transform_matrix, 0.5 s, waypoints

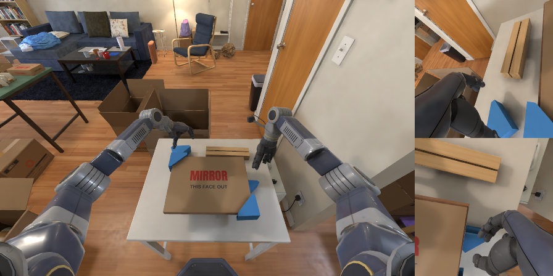R 505 -216 127, -74 40 -55, 48 -26 -84, 30, tips 15 25 124, 23 69 126, 6 69 125, -10 40 66, -22 39 59. L 659 124 120, 0 0 -100, -65 76 0, 96, tips 15 9 124, 24 -103 125, 6 -103 125, -10 -40 66, -21 -39 59. Base. Head 0 46. Camera 116 -1 707, 69 0 -72, 0 -100 0
right matrix: 0.477 0.477 -0.738 0.505 0.879 -0.264 0.397 -0.216 -0.005 -0.838 -0.546 0.127; gripper: 0.030; thumb: 0.015 0.025 0.124; index: 0.023 0.069 0.126; middle: 0.006 0.069 0.125; ring: -0.010 0.040 0.066; little: -0.022 0.039 0.059
left matrix: -0.758 -0.652 0.003 0.659 -0.652 0.758 -0.001 0.124 -0.002 -0.002 -1.000 0.120; gripper: 0.096; thumb: 0.015 0.009 0.124; index: 0.024 -0.103 0.125; middle: 0.006 -0.103 0.125; ring: -0.010 -0.040 0.066; little: -0.021 -0.039 0.059
base: 0.000 0.000 0.000
head: 0.000 0.799

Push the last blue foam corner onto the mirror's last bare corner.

right matrix: 0.545 0.448 -0.709 0.509 0.839 -0.286 0.464 -0.216 0.005 -0.847 -0.531 0.093; gripper: 0.029; thumb: 0.015 0.025 0.125; little: -0.021 0.039 0.060
left matrix: -0.758 -0.652 0.002 0.659 -0.652 0.758 -0.001 0.124 -0.001 -0.002 -1.000 0.119; thumb: 0.016 0.009 0.124; index: 0.024 -0.103 0.126; middle: 0.006 -0.102 0.125; little: -0.022 -0.039 0.059
